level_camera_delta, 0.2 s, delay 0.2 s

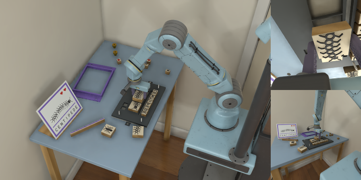R -5 1270 1210, 0 100 0, 93 0 -38, 51. Base. Camera 1331, 0 72 70, 100 0 0

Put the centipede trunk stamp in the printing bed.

R500523501500500500491
